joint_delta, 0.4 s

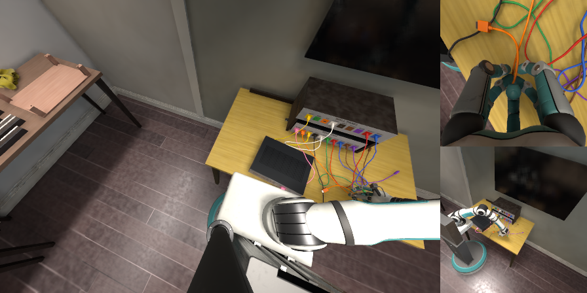R joints 65 55 90 24 54 -4, 349 -426 813, 19 39 -90, 22 -91 -35, 16, tips 0 -22 147, 21 -7 147, 3 4 141, 12 -17 93, -3 -5 141. Torso joints 714. Base. Camera -3 206 1638, 39 16 -91, 37 -93 0

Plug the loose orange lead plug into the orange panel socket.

R499500501500499500502t500500500i499500500m506508503r500500501l490501502 B500500500
